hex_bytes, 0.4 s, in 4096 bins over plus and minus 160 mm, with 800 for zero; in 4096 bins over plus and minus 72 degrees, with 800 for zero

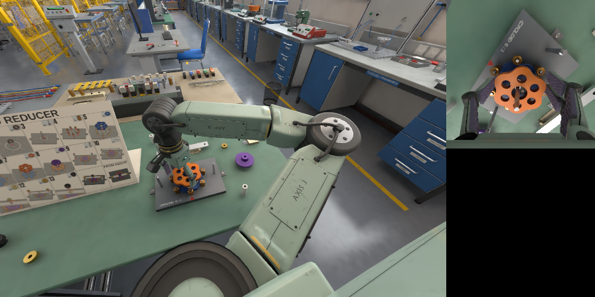R -144 458 310, -1 100 0, -82 0 57, 94. Base. Camera 521, 0 72 69, 100 0 0

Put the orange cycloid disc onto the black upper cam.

7F97F582180D82D8014A3800800800
